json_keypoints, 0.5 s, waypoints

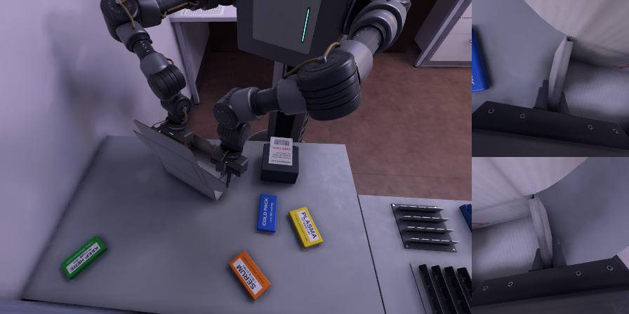R 570 -163 28, 34 0 -94, 2 -100 0, 9. L 566 57 28, 34 1 -94, 3 -100 -1, 9. Base. Camera 829 312 701, -45 -35 -82, -56 83 -5
{"right": {"points": [529.2, -163.7, 140.9, 570.0, -148.5, 28.1, 570.5, -177.7, 28.1]}, "left": {"points": [524.6, 55.1, 141.3, 565.9, 42.3, 28.4, 565.1, 71.4, 28.6]}, "base": [0.0, 0.0, 0.000]}

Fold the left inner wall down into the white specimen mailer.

{"right": {"points": [513.0, -155.3, 136.1, 554.9, -129.8, 23.3, 553.0, -183.9, 23.4]}, "left": {"points": [522.8, 63.3, 135.5, 562.9, 35.2, 22.7, 564.5, 89.3, 22.7]}}
